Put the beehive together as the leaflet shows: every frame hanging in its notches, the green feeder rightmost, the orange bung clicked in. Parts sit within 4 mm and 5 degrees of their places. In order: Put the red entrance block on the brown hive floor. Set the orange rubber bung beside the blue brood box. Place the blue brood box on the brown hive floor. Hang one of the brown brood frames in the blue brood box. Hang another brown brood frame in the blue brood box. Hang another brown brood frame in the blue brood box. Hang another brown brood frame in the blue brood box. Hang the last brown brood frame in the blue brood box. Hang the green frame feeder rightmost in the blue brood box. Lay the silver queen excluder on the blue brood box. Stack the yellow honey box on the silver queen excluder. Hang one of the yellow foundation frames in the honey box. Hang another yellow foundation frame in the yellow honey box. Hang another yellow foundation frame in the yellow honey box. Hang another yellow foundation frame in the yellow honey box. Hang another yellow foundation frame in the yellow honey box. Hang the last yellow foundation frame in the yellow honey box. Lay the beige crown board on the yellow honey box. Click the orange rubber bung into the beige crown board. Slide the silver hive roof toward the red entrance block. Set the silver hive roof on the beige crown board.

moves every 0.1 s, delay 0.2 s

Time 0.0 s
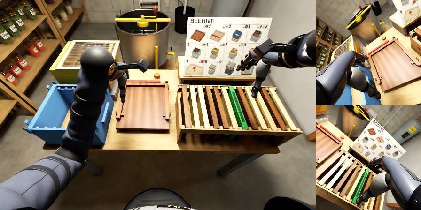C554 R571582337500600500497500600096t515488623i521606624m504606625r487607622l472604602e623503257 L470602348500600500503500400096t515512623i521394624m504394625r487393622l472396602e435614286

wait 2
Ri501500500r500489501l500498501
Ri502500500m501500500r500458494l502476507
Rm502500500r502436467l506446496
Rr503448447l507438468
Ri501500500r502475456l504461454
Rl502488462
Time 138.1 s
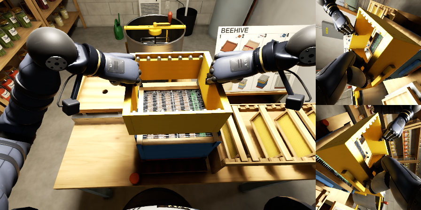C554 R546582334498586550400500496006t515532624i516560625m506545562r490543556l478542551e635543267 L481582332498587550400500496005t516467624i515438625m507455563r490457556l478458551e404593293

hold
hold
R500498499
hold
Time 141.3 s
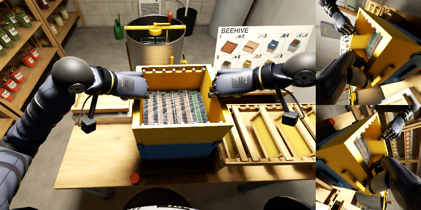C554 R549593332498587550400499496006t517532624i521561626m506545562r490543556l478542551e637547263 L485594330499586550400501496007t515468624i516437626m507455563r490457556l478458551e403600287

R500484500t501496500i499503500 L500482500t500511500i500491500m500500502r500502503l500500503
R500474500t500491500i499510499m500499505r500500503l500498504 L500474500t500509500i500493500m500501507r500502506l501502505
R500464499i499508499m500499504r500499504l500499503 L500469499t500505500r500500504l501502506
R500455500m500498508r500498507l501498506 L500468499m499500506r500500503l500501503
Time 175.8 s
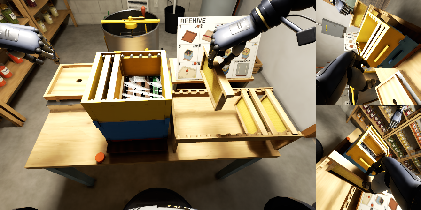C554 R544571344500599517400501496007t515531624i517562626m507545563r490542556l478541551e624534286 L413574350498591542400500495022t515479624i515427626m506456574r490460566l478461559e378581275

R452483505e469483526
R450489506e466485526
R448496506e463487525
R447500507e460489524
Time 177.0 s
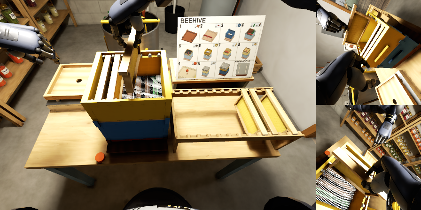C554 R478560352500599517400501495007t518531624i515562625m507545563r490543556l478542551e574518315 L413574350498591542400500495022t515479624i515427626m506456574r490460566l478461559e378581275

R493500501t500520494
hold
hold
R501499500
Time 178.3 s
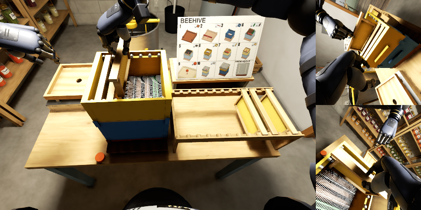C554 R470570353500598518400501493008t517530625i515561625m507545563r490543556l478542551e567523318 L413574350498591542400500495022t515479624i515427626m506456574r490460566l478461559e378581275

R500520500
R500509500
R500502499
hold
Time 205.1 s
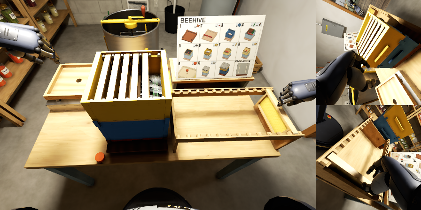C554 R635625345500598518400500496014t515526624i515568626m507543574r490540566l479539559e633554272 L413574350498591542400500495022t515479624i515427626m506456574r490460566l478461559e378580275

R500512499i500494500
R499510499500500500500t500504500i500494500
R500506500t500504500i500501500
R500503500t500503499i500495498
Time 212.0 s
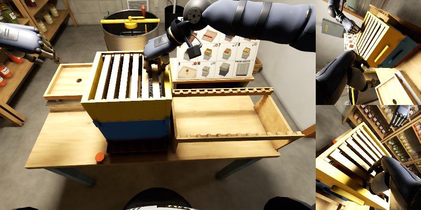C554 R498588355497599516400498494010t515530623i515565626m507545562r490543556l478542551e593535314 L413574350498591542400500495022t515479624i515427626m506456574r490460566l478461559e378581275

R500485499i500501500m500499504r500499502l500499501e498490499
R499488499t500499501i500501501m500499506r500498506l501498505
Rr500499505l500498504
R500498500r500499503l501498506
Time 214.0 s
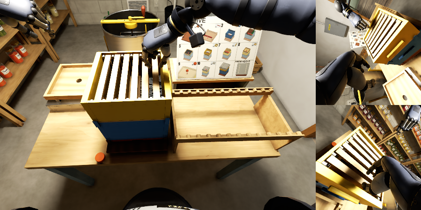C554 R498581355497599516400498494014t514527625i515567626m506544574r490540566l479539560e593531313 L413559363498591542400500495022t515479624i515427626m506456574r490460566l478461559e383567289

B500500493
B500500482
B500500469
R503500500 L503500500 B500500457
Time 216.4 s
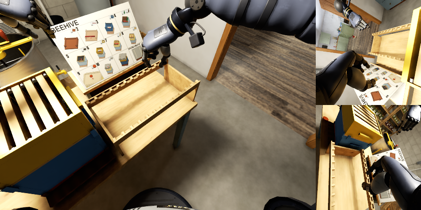C554 R498582354497599515400498494014t514527625i515567626m506544574r490540566l479539560e593531310 L413560362498591542400500495022t515479624i515427626m506456574r490460566l478461559e383567286

R500500501 B461500500
B476500500
B491500502
L500502505499500500500 B500500508
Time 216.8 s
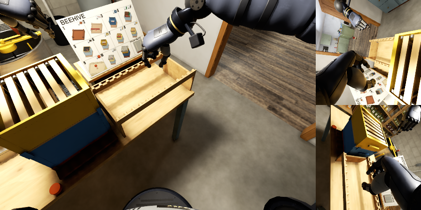C553 R498580355497598517400498494014t514527625i515567626m506544574r490540566l479539560e593532315 L413558363498590543400500495022t515479624i515427626m506456574r490460566l478461559e383568291

L500501502 B501500519
B500500532
L497499496 B500500543
R497499498 B500500552
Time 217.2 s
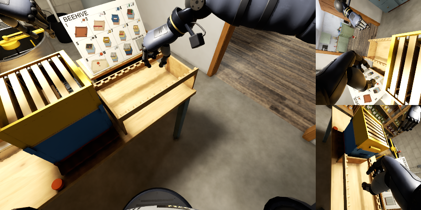C554 R498581355497599516400498494014t514527625i515567626m506544574r490540566l479539560e592531312 L413559362498591542400500495022t515479624i515427626m506456574r490460566l478461559e382567288

B500500560
B500500566
L499500500 B500500572
R499499499 B500500576
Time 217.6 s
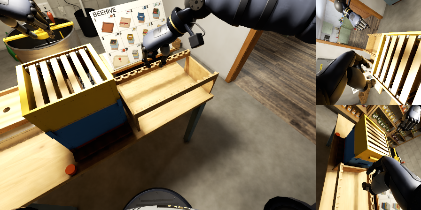C554 R498581355497599516400498494014t514527625i515567626m506544574r490540566l479539560e593531313 L412559362498591542400500495022t515479624i515427626m506456574r490460566l478461559e383567288

L499499498500499500500 B500500578
B500500577
B500500575
B500500572
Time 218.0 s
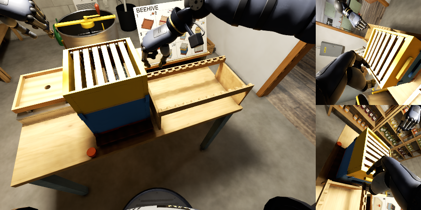C554 R498581355497599516400498494014t514527625i515567626m506544574r490540566l479539560e593531313 L412559362498591542400500495022t515479624i515427626m506456574r490460566l478461559e383567288

B500500567
B500500560
B500500552
B500500543
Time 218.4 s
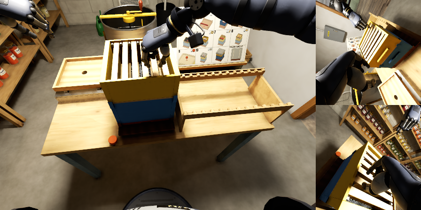C554 R498581355497599516400498494014t514527625i515567626m506544574r490540566l479539560e593531313 L412559362497591542400500494022t515479624i515427626m506456574r490460566l478461559e383567288

R502500500 L502500501 B500500532
B500500521
R502500500 B500500510
R503500500 L502499500500501500500
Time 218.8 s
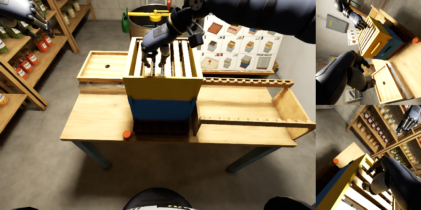C554 R498581355497599516400498494014t514527625i515567626m506544574r490540566l479539560e593531313 L412559362498591542400500494022t515479624i515427626m506456574r490460566l478461559e383567288

hold
hold
L500500500
hold
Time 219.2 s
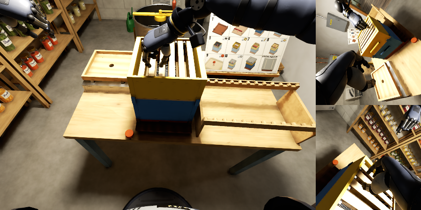C554 R499581355497599516400498494014t514527625i515567626m506544574r490540566l479539560e593532313 L412559362498591542400500495022t515479624i515427626m506456574r490460566l478461559e383567289

hold
hold
hold
Lt500506501i500493501m499500507r500500503l501500501
Lt500517501i501485501m498491529r499500520l501503511
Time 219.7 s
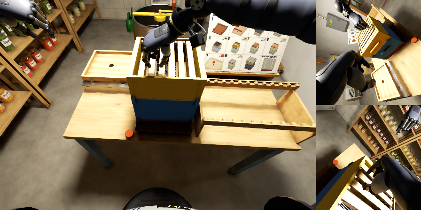C554 R499581355497599516400498494014t514527625i515567626m506544574r490540566l479539560e593532313 L412559363498591542400500495022t515479624i515427626m506456574r490460566l478461559e383567289

Lt500527500i502473499m497464547r497480547l500495533
Lt501527498i504475498m498440542r497452552l496466547
Li505484497m499446521r498439535l491437533
Lt500508498i504493499m501474504r500451510
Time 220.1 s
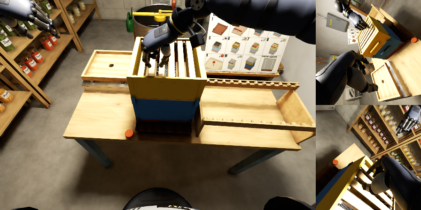C554 R499581355497599516400498494014t514527625i515567626m506544574r490540566l479539560e593532313 L413559363498591542400500495062t515499626i516406626m504438614r489454601l479462582e383567289

Lt500503499m501490499r501478499l498469496
Li501498500r500490498l501489495
Lm500496500l501493496
Rt500497500i500504500m500500502
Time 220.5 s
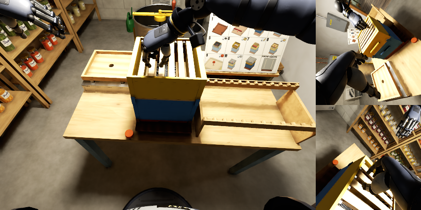C554 R499581355497599516400498494014t514527625i515567626m506544574r490540566l479539560e593532313 L412559363498591542400500495096t515512623i521394624m504396625r488397622l472401605e383567289

Rt500487502i500515502m499501516
Rt500473501i502525501m498519539
Rt501470500i506531499m497550547
Rt501473497m499560533
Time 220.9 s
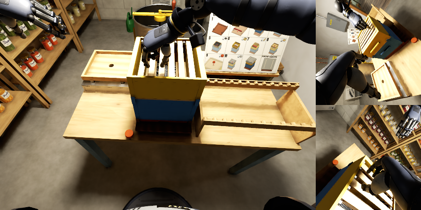C554 R499581355497599516400498494025t514519626i515576627m506543584r490540566l479539560e593532313 L412559363498591542400500495096t515512623i521394624m504394625r487393622l473398603e383567289

Ri506514497m502540512
Rm503521500
hold
hold
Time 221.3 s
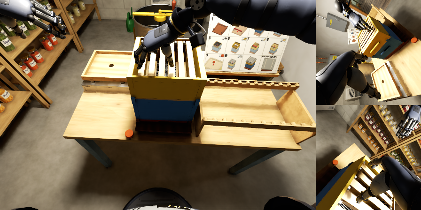C554 R499581355497599516400498494096t515489623i522603625m505600626r490540566l479539560e593532313 L412559363498591542400500495096t515512623i521394624m504394625r487393622l473398603e383567289

hold
R506498502 L501505503500498499500
R513496505t500509501i501497500m500495500 L502511506501495497500t500491501i500504501m500504500r500504500l500504502
R522494510500501500500t500517501i501489500m500487500 L503519511501491495500t500483501i500512501m500512500r500512500l500510505
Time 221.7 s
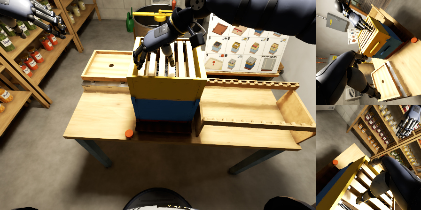C554 R499581355497599516400498494096t515488623i523603625m506606625r490540566l479539560e593532313 L413559363498591542400500495096t515512623i521394624m504394625r487393622l473398603e383567289

R530491513500502500500 L504526515501488492500i500512501m500512500l500511505
R539488517500503499500t500513500m500488500e518499489 L505535520502484490500t500487500i500509499m500512500r500511499l500512503
R546486520t500514500i500492499m500488500e518498488 L506542524502481488500t500486500i500509499m500512500r500511500l500512501
R549485522500502500500t500515500i500488500m500488500e518501488 L506545526503479487500t500485500i500511500m500512500r500512500l500512500
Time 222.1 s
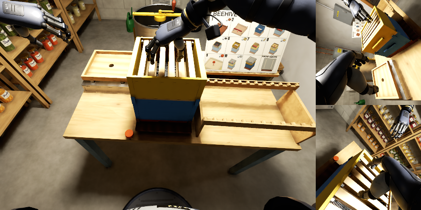C554 R510578360497599517400498496075t515504624i524592626m506595625r490540566l479539560e598533310 L414569368500590543403510480075t515496624i521407626m504405625r487405622l473408608e383573286

R549485522500503500500t500513500i500488500m500488500e515502490 L507547527503478487500t500486500i500512500m500512500r500512500l499511500
R549486521500503499500t500503500i500488500m500488500e512500491 L507548528503478487500t500490500i500512500m500512500r500512500l500505500
R549485521500502499500t500501500i500495500m500495500e508498493 L507549528503478487500t500498500i500512500m500512500r500512500l500505500
R549485522500502499500t500501500i500495500m500495500e505498495 L507548527503478487500t500499500i500505500m500505500r500505500l500503500
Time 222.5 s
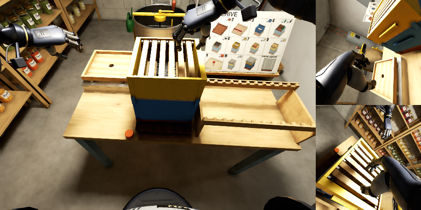C554 R531571369498599517400498500046t515519624i524580625m506580625r490540566l479539560e606533305 L417589380503588546418529451046t515480624i521420625m504419625r487419622l472424609e386588280

R547486521500503499500i500497500m500497500e502498498 L507548527503478487500t500498500i500505500m500505500r500505500l500503500
R541488518t500501500i500498500m500499500e500497499 L507548528503477487500i500503500r500503500
R534490515500502499500t500507499i499495499m500496499r500500499l500500499 L508548528503477487500
R524492511t500502500i500498500m500499500r499500500l501500500 L508547527503478487500t501488497i500508498m500505498
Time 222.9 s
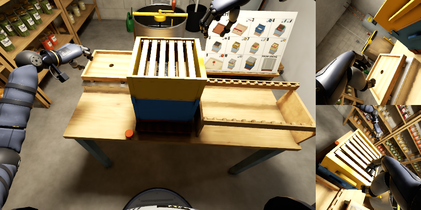C554 R552565378500599517400499504039t515520624i524573625m506573625r490540566l479539560e609532303 L420610392505586551445545429034t515477624i521429625m504429625r487428622l472428609e395601277

R515495507501501499500t500508499i499496499m500495499r500500498l500500498 L507546526503480488500t500497500i500502500m500502500
R507498504t500498501i500502501m500501501r500500501l500500501 L506539522503482490500t500502500i500499500m500499500
R502499501 L506531517502485492500m500498501
Rl500500501 L505522512501490494500
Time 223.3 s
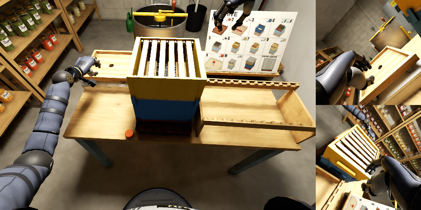C554 R561562383501598518400500505030t515525624i523570625m506570625r490540565l479539559e608532303 L423630404504583555479555419022t516471623i521434625m504433625r487430622l472428609e411612279

Rm500501500 L503514508501493496500
L501506504
L501502502
hold
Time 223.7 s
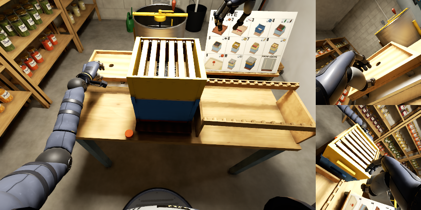C554 R561562383501598518400500505036t515522625i523572626m506572625r490540566l478539560e608532303 L424638408504582557495557418030t515476624i521431625m504431625r487430622l472428609e423615282

hold
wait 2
L500499499
L499499499
hold
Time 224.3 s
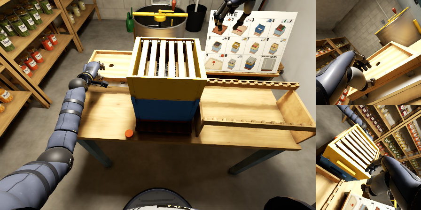C554 R561562383501598518400500505036t515522625i523572626m506572625r490540566l478539560e608532303 L424638409503582557495558418030t515476624i521431625m504431625r487430622l472428609e424615282

R499500500
hold
hold
L500505500
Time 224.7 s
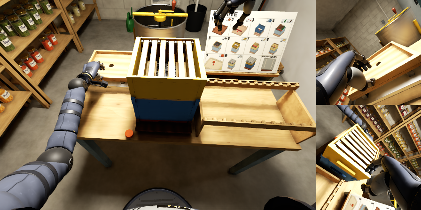C554 R561562383501598518400500505036t515522625i523572626m506572625r490540566l478539560e608532303 L424638409503582557495558418030t515476624i521431625m504431625r487430622l472428609e424615282

L501512500
L501519500
L501522500t500497500i500503500m500504500r500504500l500504500
L500518500500499500500t500496500i500504500m500505500r500505500l500505500
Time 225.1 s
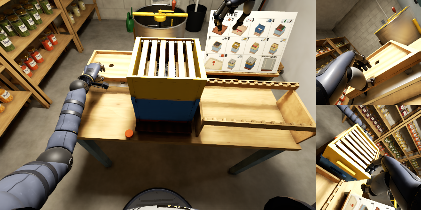C554 R561562383501598518400500505036t515522625i523572626m506572625r490540566l478539560e607532304 L424642409503582557495558418030t515476624i521431625m504431625r487430622l472428609e423615282

L500511500i500504500m500505500r500505500l500505500
L501505500t500497500i500504500m500505500r500505500l500505500
Lt500497501i500504501m500505500r500501500l500505500
Li500504500m500503499l500505500
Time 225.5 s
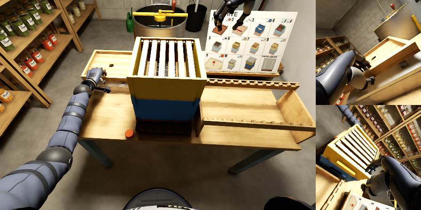C554 R561562383501598518400500505036t515522625i523572626m506572625r490540566l478539560e607532303 L424648409503582558496558418022t515472624i521435625m504435626r487434622l472433609e423614283

Lt500496500i500506500m500500499l500505500
L500501499t499494499i500502499l500505500
Lt500493498i500505498m500503499r500502499
Lt502481494i499512496m500508498r500504499l501502500
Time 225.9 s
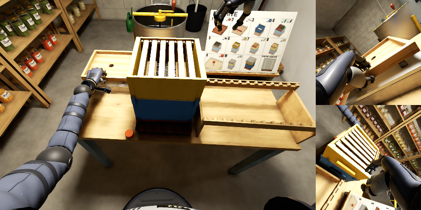C554 R561562383501598518400500505036t515522625i523572626m506572625r490540566l478539560e608532303 L424648409503582558496558418017t515470625i521438626m504437625r487434622l472439609e423614283

R500500500 Lt503471487i499518493m500511496r500505498l501503499
Lt504469486i499519493m501511496l501504499
L500501500500500499500r501505498
Li499519493
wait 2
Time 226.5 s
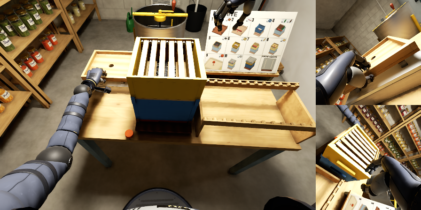C554 R561562383501598518400500505036t515522625i523572626m506572625r490540566l478539560e607532304 L424648409502582557495557418012t516466624i522439625m505439625r487436621l472440609e423614283

L500500499501501499500
L500499499
L500497500502502499500
L500494500503503499500
L499489500503503499500
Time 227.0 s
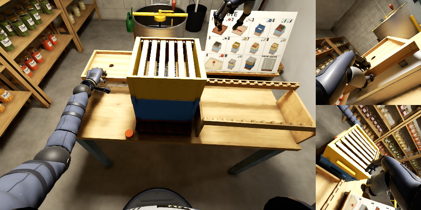C554 R561562383501598518400500505036t515522625i523572626m506572625r490540566l478539560e607532303 L424648409503582557494557418012t516466624i522439626m505439626r488436621l473441609e422614283

L500483499503503499500
L501477497503502499500
L500471496503501499500i498521491m500510495r500503499
L500464493503501499500
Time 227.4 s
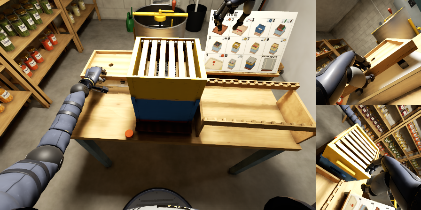C554 R561562383501598518400500505036t515522625i523572626m506572625r490540566l478539560e608532303 L424645409506581558491558419012t517466624i522438626m505439626r488437621l473442609e417612282

L499460489e503508490
L499458485e503508489
L499457482t501470487e498506489
L498455478
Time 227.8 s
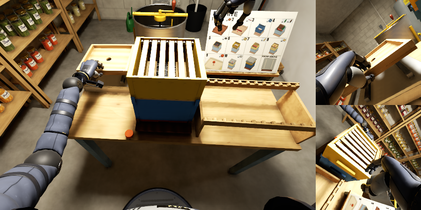C554 R561562383501598518400500505036t515522625i523572626m506572625r490540566l478539560e608532303 L424632406508580559490559420012t517466624i523439626m505439625r488437621l473443609e417614279

L498455476
L498456474
L499456472
L499456471
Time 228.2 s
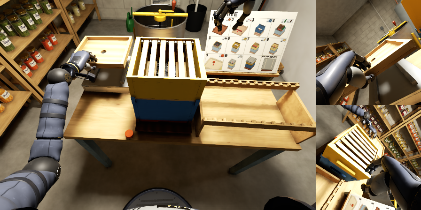C554 R561562383501598518400500505036t515522625i523572626m506572625r490540566l478539560e608532303 L423613397507580559490560420012t517466624i523439626m505439625r488437621l473443609e415616275

L498457472
L498457472t500470487
L499456472
L501457472e491493503
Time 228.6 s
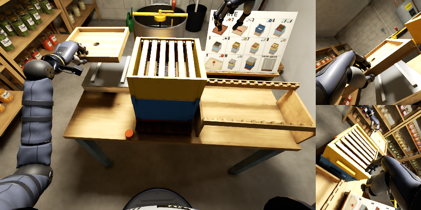C554 R561562383501598518400500505036t515522625i523572626m506572625r490540566l478539560e608532303 L423595385507580559490560420012t517466624i523439626m505439625r488437621l473443609e410616272

L503460473e493493505
L511467476
L519474479
L530484482
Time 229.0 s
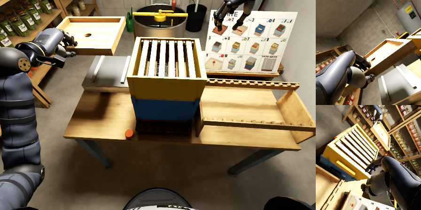C554 R561562383501598518400500505036t515522625i523572626m506572625r490540566l478539560e608532303 L423578373507580559490560420012t517466624i523439626m505439625r488437621l473443609e406613273

L539491484
L545496486
L546497487
L547498487
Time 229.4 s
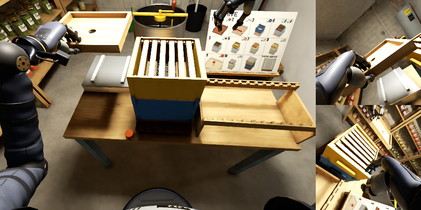C554 R561562383501598518400500505036t515522625i523572626m506572625r490540566l478539560e608532303 L435570365507580559490560420012t517466624i523439626m505439625r488437621l473443609e409612277

L546498486
L546498486t500471487i497521491l501501500
L546498486e523500510
L547498486e514495513
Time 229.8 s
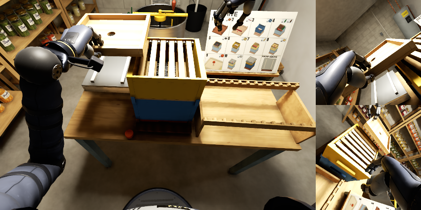C554 R561562383501598518400500505036t515522625i523572626m506572625r490540566l478539560e608532303 L455570359507580559491560420012t517466624i523439626m505439625r488437621l473443609e420614281

L546498487e505489517
L546498487e503484520
L545499487502500500500e508483521
L543500487e514486518
